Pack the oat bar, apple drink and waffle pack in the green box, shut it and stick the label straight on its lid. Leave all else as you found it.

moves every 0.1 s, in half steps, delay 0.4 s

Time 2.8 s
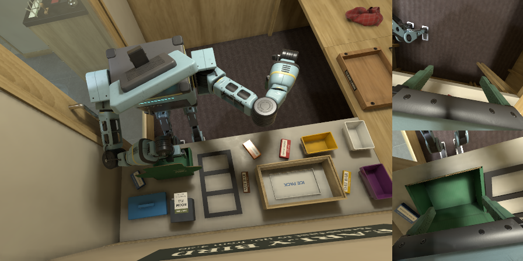C567 R437760315500600500599500511110e366735312 L580747410499600500599501512110e545689341

hold
R500492500 L500494500
R500474498498500500500e504484509 L500480500498500500500e497472507
R500454498496500499500e503462518 L500462498496500499500e490444512
R500444498e499444518 L500452500e486432513
R500452500e497448519 L498454500e484440511
R500462500e500458524 L500460500e482446511
R500474502502500502500e500470533 L500468500e480450514
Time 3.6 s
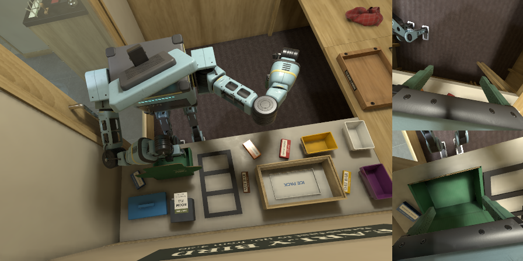C567 R437756315500600499599500512110e367734312 L580744410499600499599501512110e545687341

R499492504504500501500e501484540 L500480500502500502500e478460512
R499506504e499500527 L500494502504500501500
R500510502
hold
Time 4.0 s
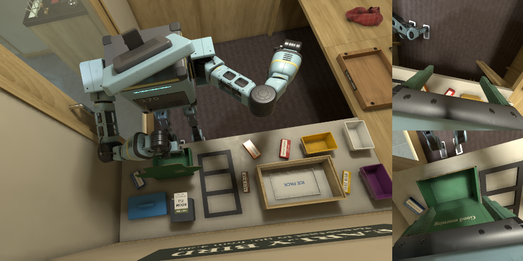C567 R437745314500600499599500511110e366721319 L580733410499600498599501512110e540670345

hold
R500494500500500500500
B499501499
B497505496
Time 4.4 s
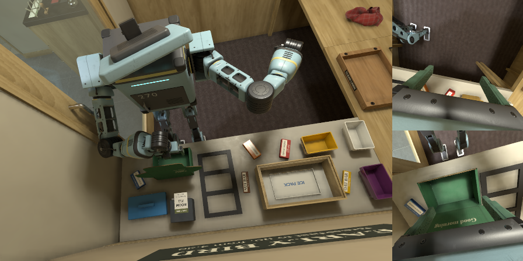C567 R436746315500600500599500511110e366721322 L580733410499600500599501512110e538668346

B495510490
B492515485
B489521480
B486526476
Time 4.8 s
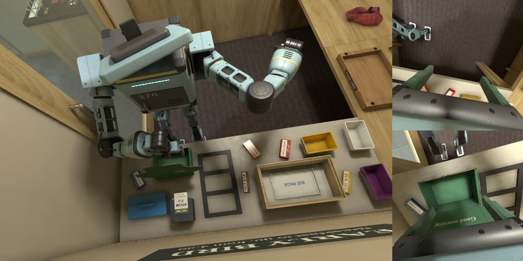C567 R436746315500600500599500511110e366721322 L580732410499600500599501511110e539668346

B484529472
B483532469
B482534467
B481535465
